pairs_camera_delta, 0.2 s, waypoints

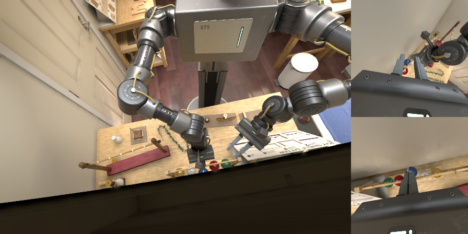R 128 235 782, 20 77 61, -98 20 6, 1. L 217 127 618, -54 73 41, -64 -68 37, 26. Base. Camera 1104, -14 -37 -92

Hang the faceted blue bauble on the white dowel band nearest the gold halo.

R: position x=-19 y=-27 z=-95 rotation rx=-0.1 ry=+0.1 rz=+0.0 grip=-1 | L: position x=+0 y=-1 z=+0 rotation rx=+0.0 ry=+0.2 rz=+0.0 | base forward=+0 left=+0 turn_left=+0.0
